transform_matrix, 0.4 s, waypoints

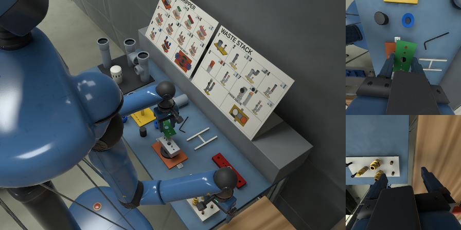R 328 -454 93, 0 0 -100, 0 -100 0, 94. L 442 -55 115, 0 1 -100, 95 -30 0, 48. Base. Camera -120 -689 1204, 44 47 -77, 72 -69 0
right matrix: 1.000 0.001 -0.001 0.328 0.001 -1.000 -0.001 -0.454 -0.001 0.001 -1.000 0.093; gripper: 0.094
left matrix: 0.298 0.954 0.002 0.442 0.954 -0.298 0.009 -0.055 0.009 -0.001 -1.000 0.115; gripper: 0.048
base: 0.000 0.000 0.000

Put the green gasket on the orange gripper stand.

left matrix: 0.172 0.985 0.004 0.408 0.985 -0.172 0.001 -0.105 0.002 0.004 -1.000 0.102; gripper: 0.042
